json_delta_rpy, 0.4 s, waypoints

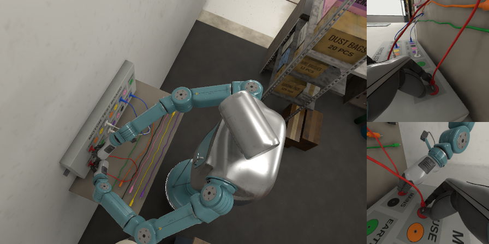R 598 203 187, 74 1 -67, -2 100 0, 0, tips 16 37 124, 16 57 126, 7 45 63. L 599 255 83, 75 -2 -66, 2 100 0, 0, tips 16 -38 124, 18 -58 126, 6 -45 63. Base. Camera 225 421 1346, 3 -42 -91, -92 -37 14

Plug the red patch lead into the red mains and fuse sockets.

{"right": {"position": {"x": -0.1, "y": -1.4, "z": -0.7}, "rotation": {"roll": -0.4, "pitch": -0.3, "yaw": -0.3}, "grip": 0.02, "thumb": {"thumb_x": 0.3, "thumb_y": -2.1, "thumb_z": 0.0}, "index": {"index_x": -0.2, "index_y": 2.7, "index_z": -0.3}, "middle": {"middle_x": -0.1, "middle_y": -0.1, "middle_z": 0.4}}, "left": {"position": {"x": -0.5, "y": -0.8, "z": -0.9}, "rotation": {"roll": -0.2, "pitch": -0.4, "yaw": 0.1}, "grip": 0.01, "thumb": {"thumb_x": 0.0, "thumb_y": 1.1, "thumb_z": 0.0}, "index": {"index_x": 0.1, "index_y": -1.3, "index_z": 0.1}, "middle": {"middle_x": 0.0, "middle_y": 0.0, "middle_z": 0.5}}, "base": {"forward": 0.3, "left": -0.7, "turn_left": 0.0}}
